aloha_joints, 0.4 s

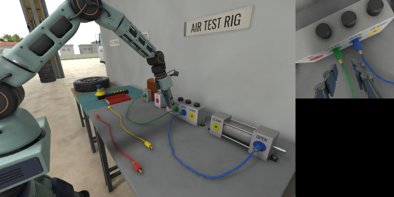R joints 1 43 7 84 -14 35 23, 689 24 101, 32 -4 -95, -17 -99 -2, 36. Torso joints 373. Base. Camera 186 -521 409, 51 79 -34, 83 -55 -5
[0.024, 0.752, 0.127, 1.467, -0.249, 0.613, 0.405, 0.26, 0.373, 0.000, 0.000, 0.000]

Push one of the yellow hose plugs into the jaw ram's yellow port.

[-0.118, 0.639, -0.047, 1.670, -0.264, 0.554, 0.752, 0.26, 0.373, 0.000, 0.000, 0.000]
